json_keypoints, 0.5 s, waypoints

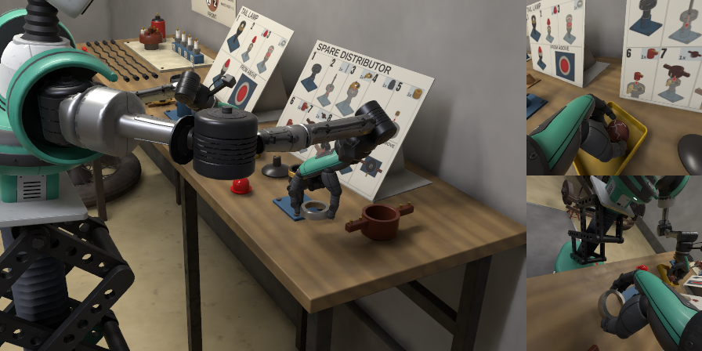R 474 -327 60, 1 -1 -100, -59 80 -1, 51, tips 15 13 124, 24 79 125, 6 80 125, -10 43 55, -22 42 51. L 531 118 30, 31 -34 -89, -73 -68 0, 29, tips 15 -16 124, 15 -77 125, 7 -44 74, -10 -40 66, -21 -39 60. Base. Camera -123 -1239 646, 42 80 -43, 89 -46 1
{"right": {"points": [473.5, -326.1, 180.3, 495.3, -355.8, 60.7, 453.1, -298.6, 60.0], "thumb": [14.8, 13.1, 124.4], "index": [23.6, 78.7, 125.2], "middle": [6.4, 79.7, 125.2], "ring": [-10.3, 42.6, 55.5], "little": [-22.2, 42.2, 50.8]}, "left": {"points": [493.7, 158.7, 136.0, 513.3, 101.3, 29.6, 549.1, 134.6, 29.5], "thumb": [14.8, -16.3, 124.1], "index": [14.8, -76.7, 125.2], "middle": [6.5, -43.5, 73.8], "ring": [-9.7, -40.2, 65.6], "little": [-21.0, -38.8, 59.6]}, "base": [0.0, 0.0, 0.000]}

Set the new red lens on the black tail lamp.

{"right": {"points": [473.6, -325.9, 181.0, 491.1, -349.6, 61.3, 457.6, -304.3, 60.7], "thumb": [18.8, 52.1, 113.3], "index": [21.6, 58.9, 121.2], "middle": [6.0, 59.4, 118.9], "ring": [-10.6, 42.1, 56.1], "little": [-21.8, 42.2, 50.8]}, "left": {"points": [484.5, 147.9, 191.7, 502.5, 88.9, 85.3, 541.7, 125.5, 85.1], "thumb": [14.8, -13.2, 124.1], "index": [14.8, -80.5, 125.2], "middle": [6.5, -44.0, 73.6], "ring": [-9.7, -40.3, 65.4], "little": [-20.7, -38.7, 59.7]}, "base": [0.2, 0.0, 0.000]}
